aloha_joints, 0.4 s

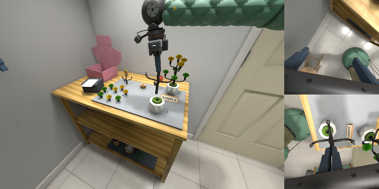R joints 124 34 -97 115 -59 100 3, 586 -65 262, -4 -17 -98, 97 -25 1, 5. L joints 20 110 -1 110 115 -102 19, 519 632 284, 0 0 -100, 0 -100 0, 110. Torso joints 444. Base. Head 1 35. Camera 146 5 420, 82 1 -57, 1 -100 0
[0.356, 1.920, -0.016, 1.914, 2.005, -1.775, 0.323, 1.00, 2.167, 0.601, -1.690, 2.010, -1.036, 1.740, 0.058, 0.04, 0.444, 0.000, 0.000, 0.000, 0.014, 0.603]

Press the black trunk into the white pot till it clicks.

[0.355, 1.920, -0.016, 1.914, 2.005, -1.775, 0.323, 1.00, 2.175, 0.619, -1.709, 2.050, -1.007, 1.717, 0.209, 0.00, 0.444, 0.000, 0.000, 0.000, 0.015, 0.603]
